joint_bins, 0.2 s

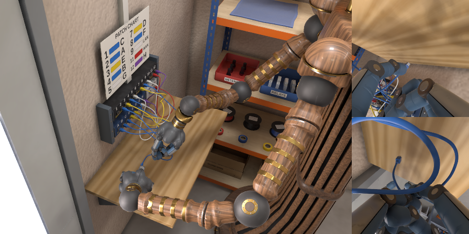R joints -19 36 -44 88 16 -86 -80, 607 345 183, 34 36 -87, -82 57 -9, 0, tips 0 11 160, 9 -1 178, 0 -25 112, -9 0 178. L joints 80 58 -96 74 -64 67 71, 661 428 116, 26 -77 -58, 13 62 -77, 0, tips 0 -33 116, 23 0 179, -1 8 148, -22 0 179. Torso joints 483. Base. Camera 266 1226 1254, 22 -72 -66, -94 -34 5

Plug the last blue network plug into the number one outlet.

128 128 128 128 128 128 128 0 128 129 127 128 128 128 128 128 128 128 128 128 125 126 128 133 122 124 137 0 128 128 129 128 128 128 128 128 128 128 128 128 128 128 128 128
